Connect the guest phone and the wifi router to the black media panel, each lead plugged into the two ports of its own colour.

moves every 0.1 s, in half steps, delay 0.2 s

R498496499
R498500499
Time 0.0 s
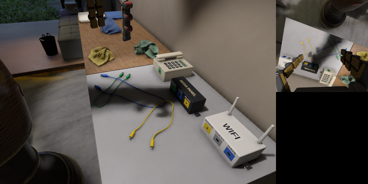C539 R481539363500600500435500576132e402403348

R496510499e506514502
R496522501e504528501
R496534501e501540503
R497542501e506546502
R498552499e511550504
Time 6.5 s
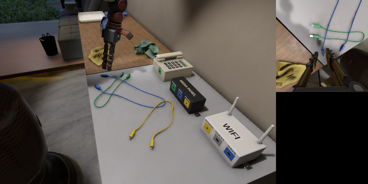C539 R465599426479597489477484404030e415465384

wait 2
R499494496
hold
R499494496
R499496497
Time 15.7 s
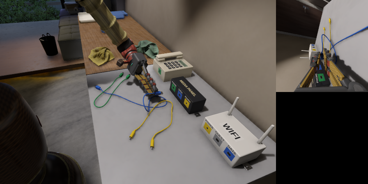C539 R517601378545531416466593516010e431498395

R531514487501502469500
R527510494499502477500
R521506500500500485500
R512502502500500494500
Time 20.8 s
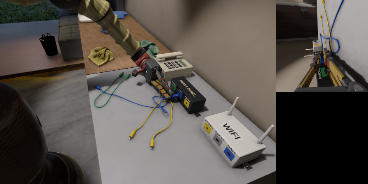C539 R535606379547521414491598519010e441517396

R512492502508498500500
hold
R510494501499496497500
R510494501494496494500
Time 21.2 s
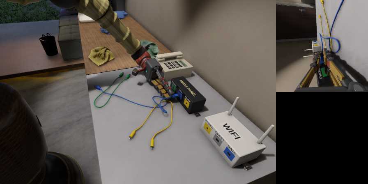C539 R535605379546525415489597522010e441515396

R510494501491496495500
R510494503489498495500
R510494503489498495500
R510496501489496495500
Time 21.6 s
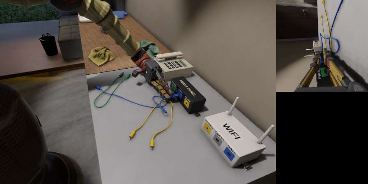C539 R535606379547519414491598517011e441518397

R504496499491498495500
R503496499491498495500
R503496499493498496500
hold
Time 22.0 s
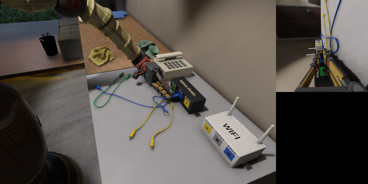C539 R536606379547511413494599509010e442523398

R503494499498498499500
hold
hold
R509494499
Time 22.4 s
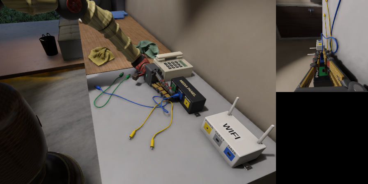C539 R536606379548508413495600506010e442525398

R515494500
R519494500
R523496501
hold
R515494500
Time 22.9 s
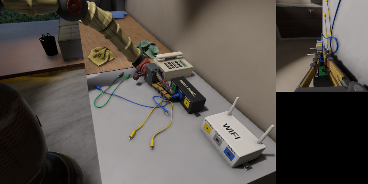C539 R536606379547508412495600506010e443526398

hold
hold
R519494500
R521494498
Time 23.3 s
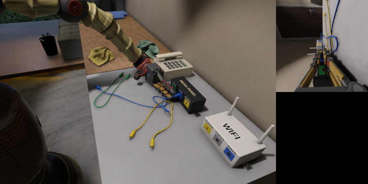C539 R537606379547508412495600506010e443527398

R523494501
R518494502
R506494500
R494494498
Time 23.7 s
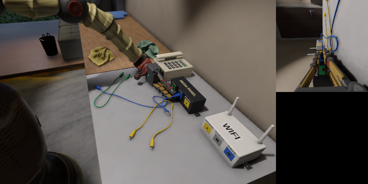C539 R537606379546508412495600506010e443528398

R492494498
hold
hold
R502494501
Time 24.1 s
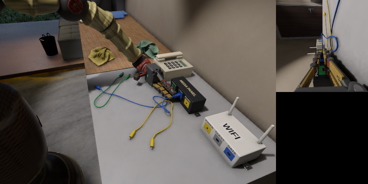C539 R537606379548508413495600506010e443526398

R508494502500502500520
R504494501
R500494500
R498494499501498498500
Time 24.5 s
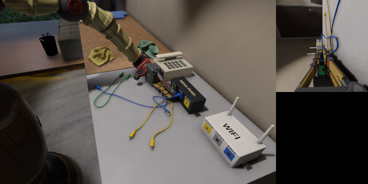C539 R537606379547508412495600506010e443526398

hold
R497496497
hold
hold
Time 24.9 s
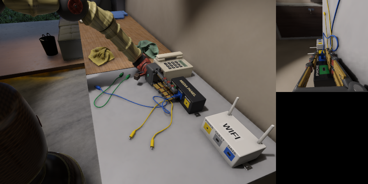C539 R537606379548508413496600506030e443526398

hold
R488492517501500503500
R477486533505500506500
R471478541513498512500
R470474535521498519500
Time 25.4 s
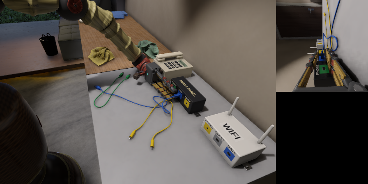C539 R536606381548509413494600507030e442525399

R468472530526498525500
R466474529527496529500
R464476529528496530500
R465474527530496530500
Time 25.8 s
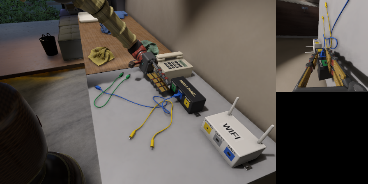C539 R530601389547528416480596521030e437512400

R464474522530494530500
R462472522529492528500
R462474522529492528500
R462476522529492528500
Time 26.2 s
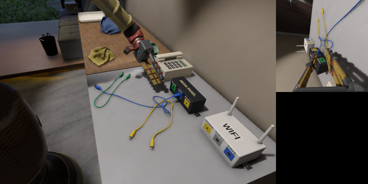C539 R522597394543553427460584537030e430494396

R464480520531492528500
R462482520532492527500
R462484520532490527500
R460488521532488527500
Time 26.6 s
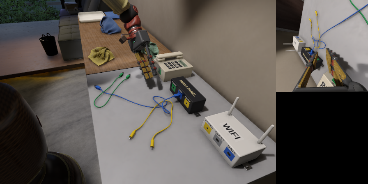C539 R515593399535574443443565549030e424480390

R462492522532488525500
R462496522532488525500
R462498522533488523500
R462502520533488523500
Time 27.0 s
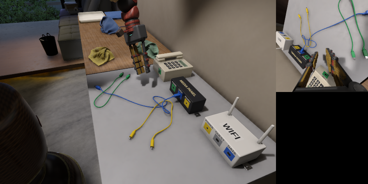C539 R507591404525590463429543556030e419470382

R461506519533486523500
R463508518533486521500
R463510518534486519500
R463512518534486519500
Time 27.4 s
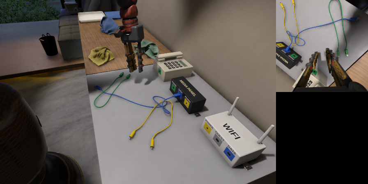C539 R499592409513598486419518555030e416464375

R465514518534486519500
R467514517533488516500
R474516515527490513500
R479518512522492509500
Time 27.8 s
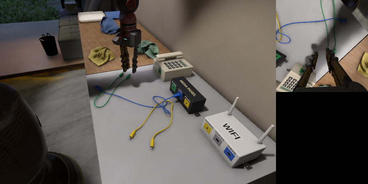C539 R492595413500599510413495548030e416462370

R487516509513494506500
R492510504
R496504501
R498502499
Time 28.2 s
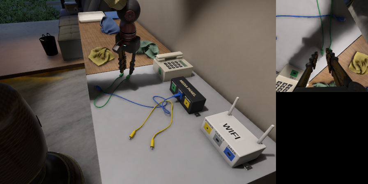C539 R488599415494597523411485542030e419464367

hold
hold
hold
hold
hold
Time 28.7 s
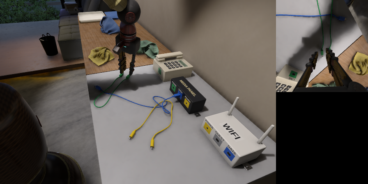C539 R488600415494597523411484542030e419464367

R496496501
R496496501502500501500
hold
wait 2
R497508501
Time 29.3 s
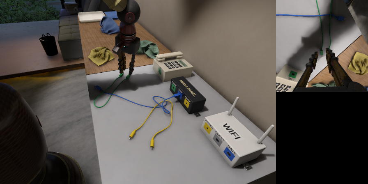C539 R488600416493597523411484542030e419464367

R497520503
R496532505
R496534505498498499500
R496530505
R499520504
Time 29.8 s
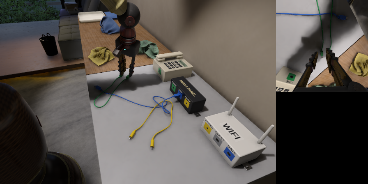C539 R488604416493597523411484542030e421466368

R497512501
R497506501
hold
hold
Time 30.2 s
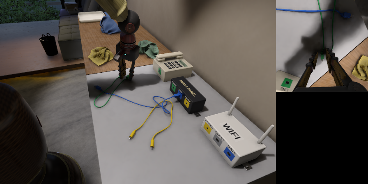C539 R487609417493597522410484542030e423469370

R498498499502500501480
hold
hold
hold
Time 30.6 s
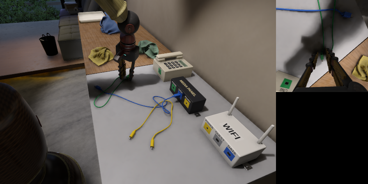C539 R487610417493597523410484542030e423470370

hold
hold
hold
R499496497500500500497
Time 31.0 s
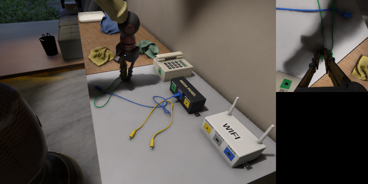C539 R487610417493597523410484541012e423470370

R499496497500500500494
R500496500500500500494
R500496500500500500494
R498496499
hold
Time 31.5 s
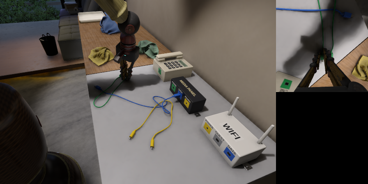C539 R487610417493597523411484542012e423470370

hold
hold
hold
hold
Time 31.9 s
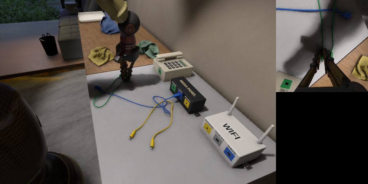C539 R487610417493597523411484542011e423470370

hold
R498480499497502497500
R500464500491504495500
R503456497481508492500
R507462492474512490500
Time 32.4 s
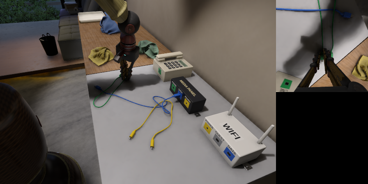C539 R487609417493597522411484542010e423469370

R514468488469514486500
R520472481467514484500
R524478478467514484500
R524482476468516482500
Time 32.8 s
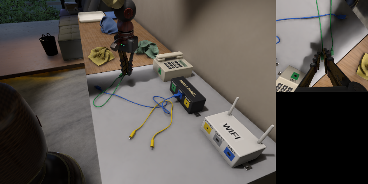C539 R489601416502600507414498550011e418465373

R525484474469516480500
R527484475469514480500
R527488473469514480500
R529492473469514478500
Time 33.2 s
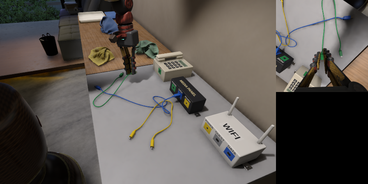C539 R494598411513598484421520557011e416465378

R528494471470514476500
R528498471470514476500
R528500471470514476500
R530502472470512476500
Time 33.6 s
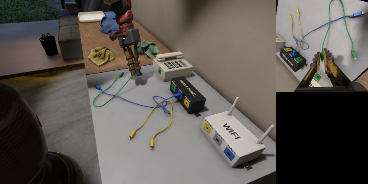C539 R500596406524589462431543558011e417469383

R528504471470512474500
R528508471471512472500
R528512471471510472500
R528514471471510472500
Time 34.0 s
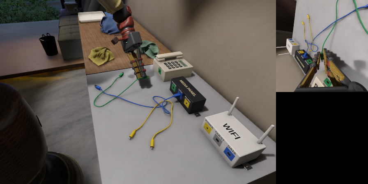C539 R506597401534575443445565553011e420477390

R528514471473508473500
R528514471473508471500
R530516472473506471500
R529518473473506471500
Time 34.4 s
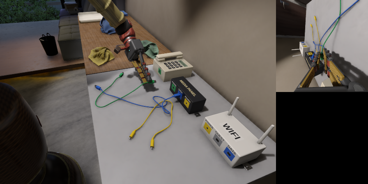C539 R512599395541555427463583542010e425489397

R530518476473504471500
R532516478475504473500
R529512486480502477500
R525510495484502483500
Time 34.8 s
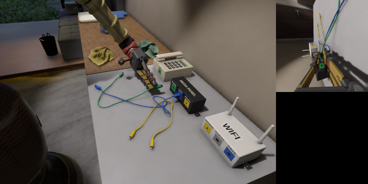C539 R519603390546531417483595527010e431505402

R519504500491500489500
R512502502
R506498500
R503498499
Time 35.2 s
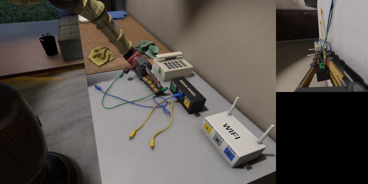C539 R524606389547515413496599515010e436518404

hold
hold
hold
R510494503496500505500
